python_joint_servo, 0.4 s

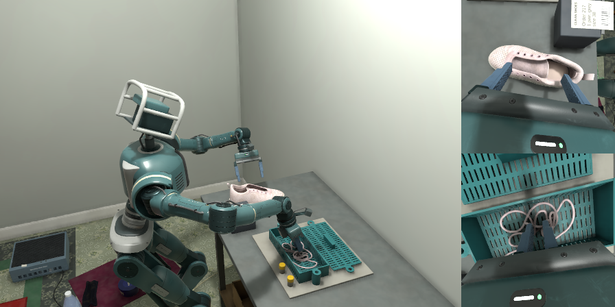R joints 103 47 -118 92 -98 59 36, 567 -276 53, 33 -4 -94, 20 -97 11, 19. L joints 49 47 -37 109 -91 88 -42, 450 156 124, 8 -55 -83, -100 -1 -9, 100. Torso joints 305. Base. Camera 205 -1525 1133, 8 88 -46, 99 -11 -4
right.servo_j([1.804, 0.814, -2.067, 1.605, -1.707, 1.033, 0.633])
right.gripper.move(0.019)
left.servo_j([0.863, 0.826, -0.650, 1.909, -1.585, 1.539, -0.731])
left.gripper.move(0.100)
torso.move(0.305)
base.move(0.000, 0.000, 0.000)

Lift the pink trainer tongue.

right.servo_j([1.905, 0.829, -2.023, 1.618, -1.626, 1.145, 0.584])
right.gripper.move(0.030)
left.servo_j([0.806, 0.766, -0.701, 1.832, -1.656, 1.457, -0.818])
